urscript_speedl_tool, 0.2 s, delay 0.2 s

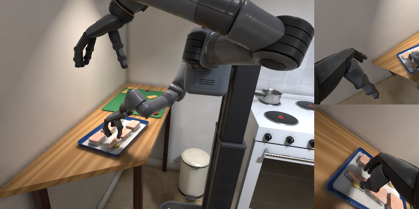R -180 540 866, 1 100 -1, -93 1 36, 35, tips 17 21 124, 26 71 125, 6 72 125, -13 41 62. L -145 138 603, 1 100 0, 99 -1 -15, 96, tips 17 13 122, 29 -106 123, 6 -107 125, -18 -107 121. Base. Camera 603, 2 40 92, 100 -5 0

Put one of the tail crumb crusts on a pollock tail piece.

speedl(in_tool([0.000, 0.002, -0.004, 0.00, 0.00, 0.00]), a=5) # right
rq_move(164) # right
set_thumb([0.000, 0.000, 0.000]) # right
set_index([0.000, 0.000, 0.000]) # right
set_middle([0.000, 0.000, 0.000]) # right
set_ring([0.000, 0.000, 0.000]) # right
speedl(in_tool([0.000, 0.000, 0.000, 0.00, 0.00, 0.00]), a=5) # left
rq_move(0) # left
set_thumb([0.000, 0.000, 0.000]) # left
set_index([0.000, 0.000, 0.000]) # left
set_middle([0.000, 0.000, 0.000]) # left
set_ring([0.000, 0.000, 0.000]) # left
set_base([0.000, 0.000, 0.00])
